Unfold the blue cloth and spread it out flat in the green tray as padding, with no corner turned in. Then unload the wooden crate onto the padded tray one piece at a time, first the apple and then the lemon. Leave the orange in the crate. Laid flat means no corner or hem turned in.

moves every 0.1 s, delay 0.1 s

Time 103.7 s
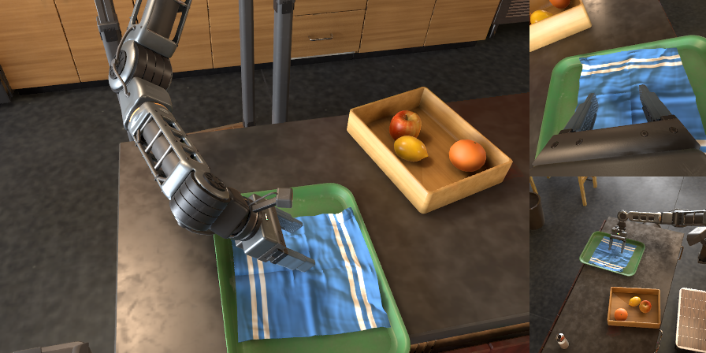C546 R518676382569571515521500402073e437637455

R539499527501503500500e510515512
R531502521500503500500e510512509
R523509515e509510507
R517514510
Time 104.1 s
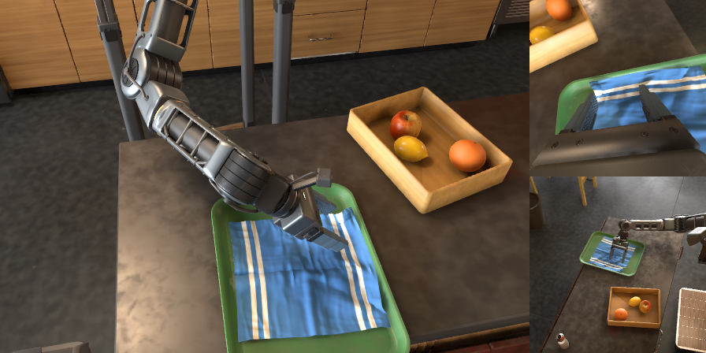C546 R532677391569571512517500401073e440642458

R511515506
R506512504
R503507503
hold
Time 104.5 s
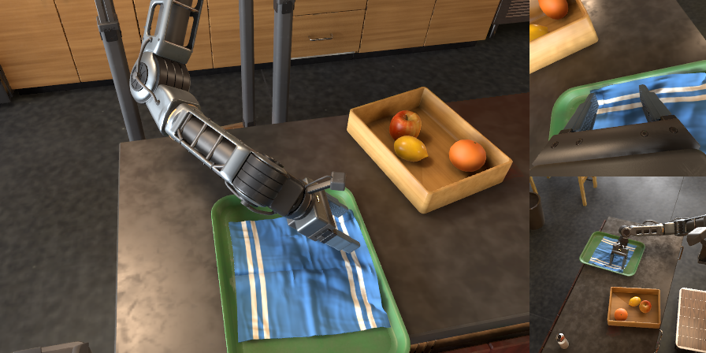C546 R538683394570571512516500401073e443645460

hold
R499498500
hold
R500499500
R500500501
R500501501
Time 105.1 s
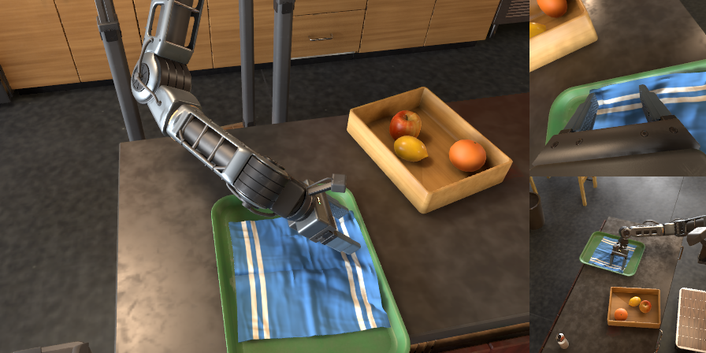C546 R538684394570571512516500401073e443645460

R499501501
R500501501
R500501501
R500498501
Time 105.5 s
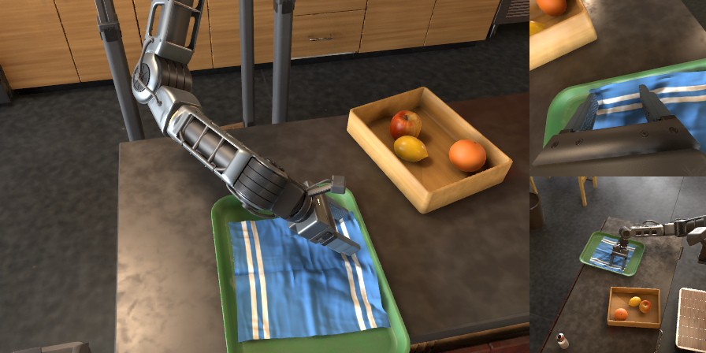C546 R538684394570571512516500401073e443645460

hold
hold
hold
hold
hold
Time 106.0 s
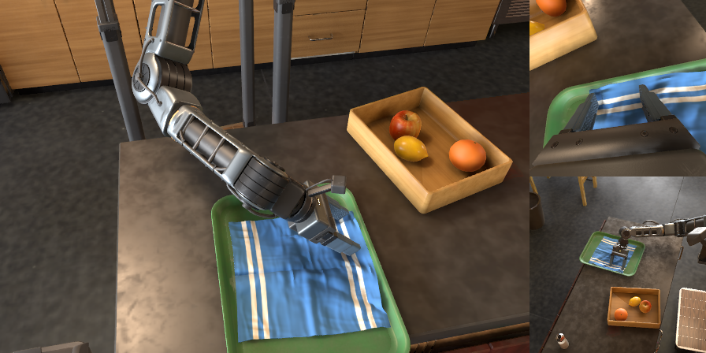C546 R538684394570571512516500401073e443645460

R499499501
R499500501
R498500501
R497500502500499500500
R495500502500498500500
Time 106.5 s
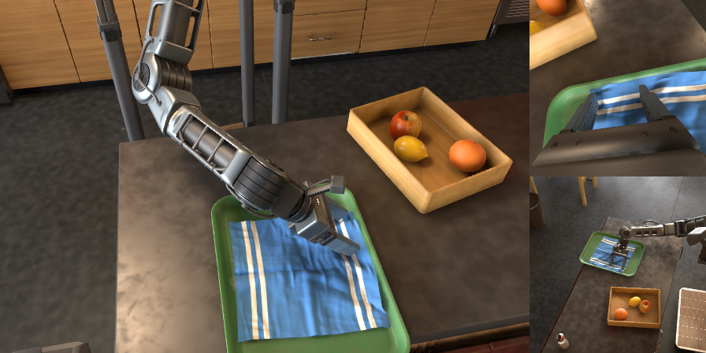C546 R537684394570571512517500401073e443645460

R495500502500498500500
R494499502501498500500
R495499503501498501500
R497497502
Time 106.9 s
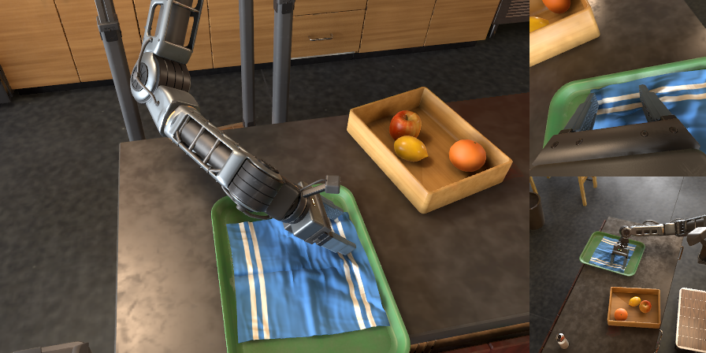C546 R535684395570570514520500402073e443645461

R499492502
R500482502
R500474501
R500480501
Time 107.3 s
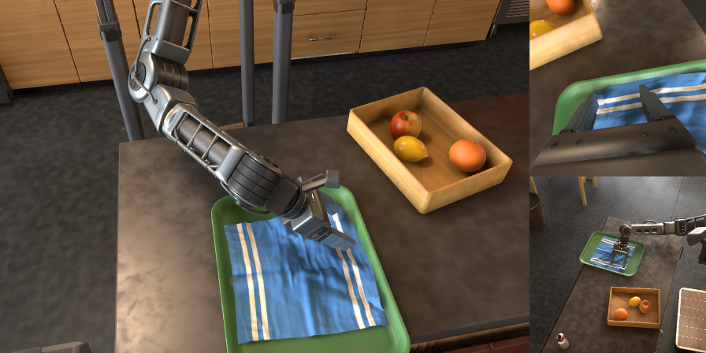C546 R535680395569571515520501402073e442644460

R500491501
hold
hold
R501493503500499500503
R503487505500499500506
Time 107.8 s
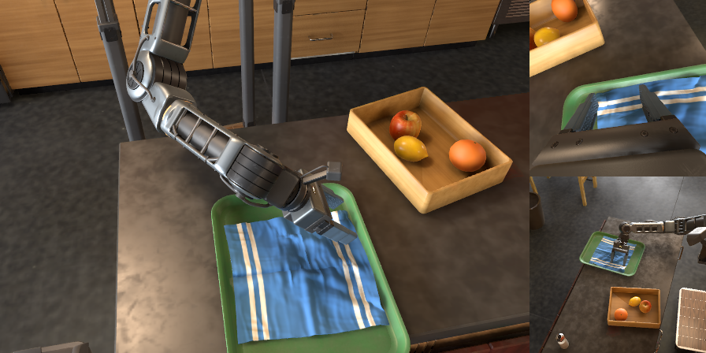C546 R535677395569571515520501402073e441643459

R507478510e496497499
R510471516e496497498
R513470522498495501500e498494494
R516474528497490503500
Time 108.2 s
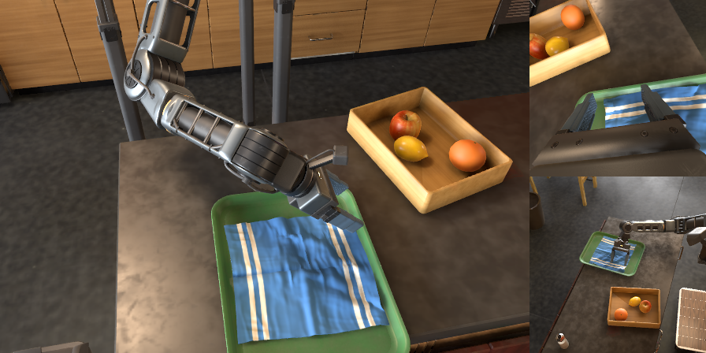C546 R538667400569571515521500402079e440642458

R521478535496485505500
R524481540496483506500
R525485542496484506503
R525488543496484506506e515489484
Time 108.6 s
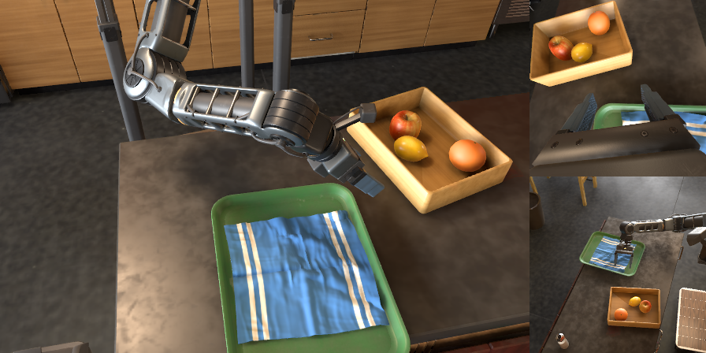C546 R547659414559577524541497409079e444638452

R524491543496483506500e517487483
R523494542495483506509
R524496542495483506500
R525497543496483506504
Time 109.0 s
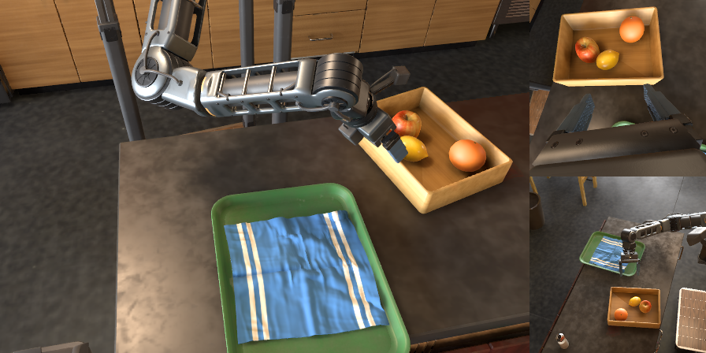C546 R555657429547583531559496420088e449634447

R523498541496483506500
R522499539496483506500e532486485
R521502537496486506500
R521506536497488505500
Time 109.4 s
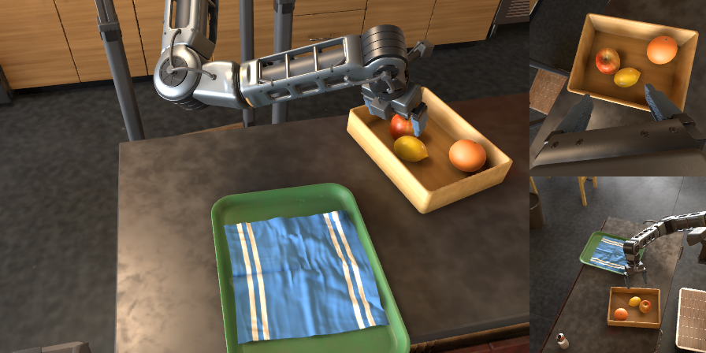C546 R566657448529589535579498439092e465628440

R520510534498492503500
R518513530499496501500
R514512522499498500500
R508508514
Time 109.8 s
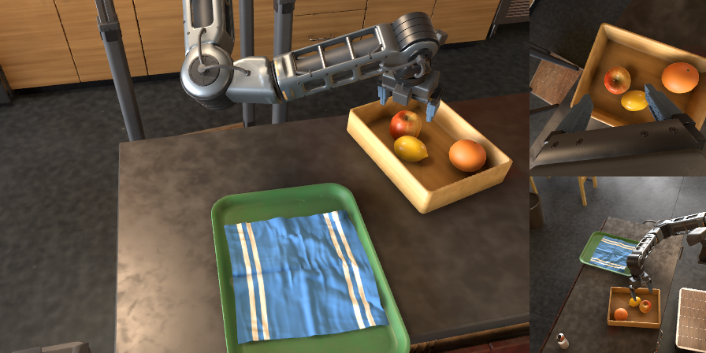C546 R574661460522591535585500447092e474629441

R503503507
hold
R500498500500500500500
hold
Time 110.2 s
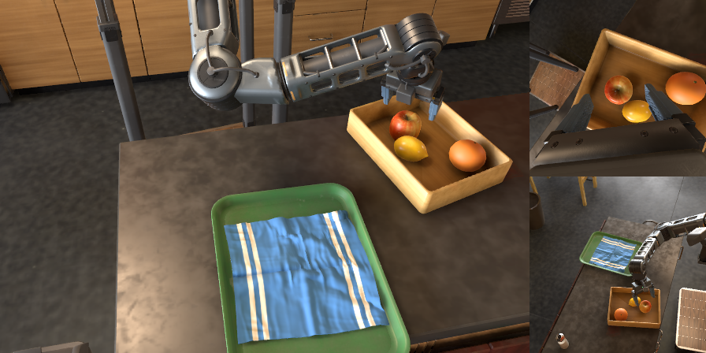C546 R576663463522591535585500448092e476630442

hold
R500502502500499500500
R501507504500497500500
R503514506500495500500e504501502
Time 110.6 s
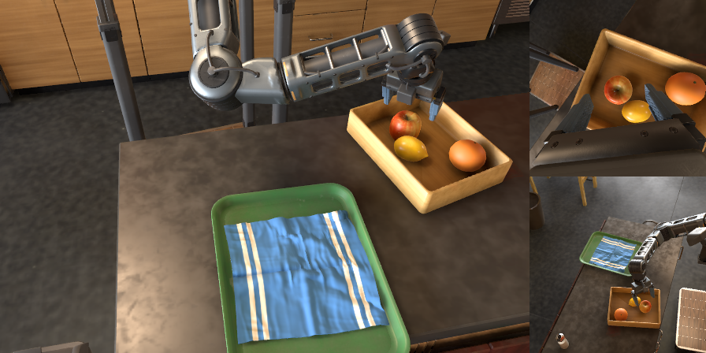C546 R576664463521591535586500449092e476630442

R504519508500494500500e506502502
R504522508499494500500
R503522508499496500500
R502520506500498500500
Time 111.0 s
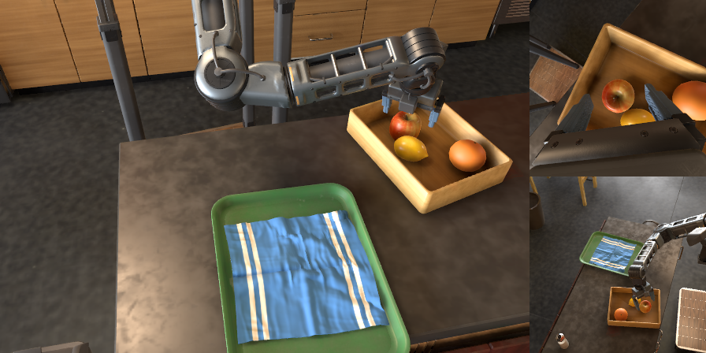C546 R578672466518591537590500456092e478632443

R501519505
R501514503
R501509503
R500504502
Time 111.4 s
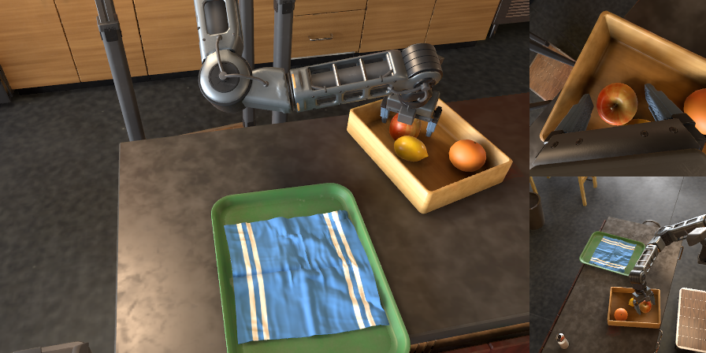C546 R579680468517591537590500457092e479635446

hold
hold
hold
R499498501500500500496
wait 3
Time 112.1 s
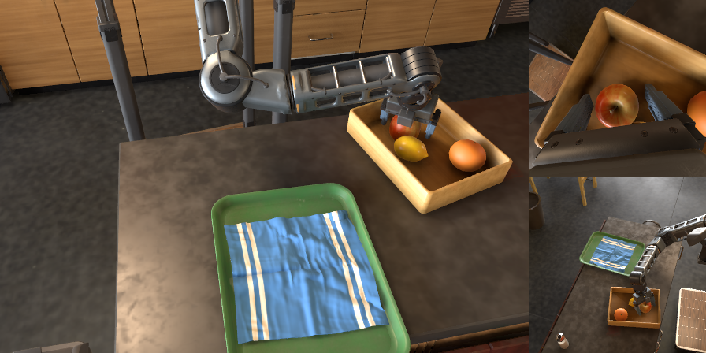C546 R579681468517591537590500457092e479636447

hold
R500498501500500500496
hold
R499499500499500500496
